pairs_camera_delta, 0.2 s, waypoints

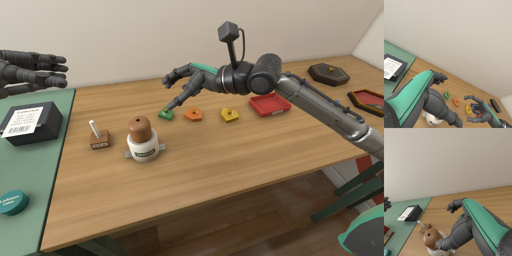R -54 -87 443, -83 49 28, -20 -72 67, 78, tips 15 1 125, 24 93 126, 7 94 125, -10 40 67, -21 39 59. L -231 -98 307, 83 -8 55, 51 51 -70, 96, tips 15 12 123, 21 -106 124, 4 -106 125, -13 -107 122, -28 -104 102. Base. Head -17 39. Camera 1282, 4 -69 -73

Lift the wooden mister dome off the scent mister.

R: position x=-34 y=+25 z=+6 rotation rx=+0.4 ry=-3.4 rz=-4.2 grip=+1 thumb thumb_x=+0 thumb_y=+0 thumb_z=+0 index index_x=+0 index_y=+0 index_z=+0 middle middle_x=+0 middle_y=+0 middle_z=+0 ring ring_x=+0 ring_y=+0 ring_z=+0 little little_x=+0 little_y=+0 little_z=+0 | L: position x=+0 y=+0 z=+0 | base forward=+0 left=+0 turn_left=+0.0
